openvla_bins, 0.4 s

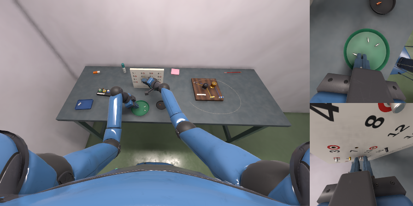R -85 -174 900, -65 -35 67, 47 50 73, 14. L -140 26 868, 41 41 82, 27 80 -53, 4. Camera 759, 0 -55 -83

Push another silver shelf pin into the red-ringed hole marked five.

129 136 122 128 128 128 37 129 123 123 127 126 123 0
